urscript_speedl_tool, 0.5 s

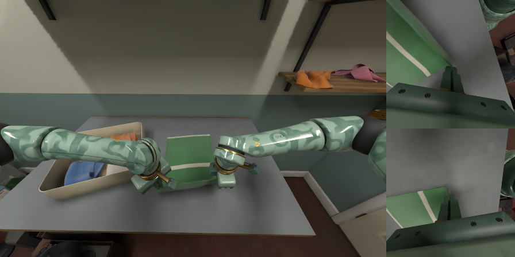R 101 470 252, 1 99 13, 2 13 -99, 3. L -129 469 232, 0 99 12, -70 9 -70, 3. Base. Head 0 40. Camera 558, 0 64 77, 100 0 0

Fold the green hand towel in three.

speedl(in_tool([-0.001, -0.144, -0.020, -0.17, 0.00, 0.00]), a=5) # right
rq_move(254) # right
speedl(in_tool([-0.097, -0.095, -0.021, -0.13, 0.11, -0.39]), a=5) # left
rq_move(253) # left
set_base([0.000, 0.000, 0.000])
set_head([0.00, 0.00])
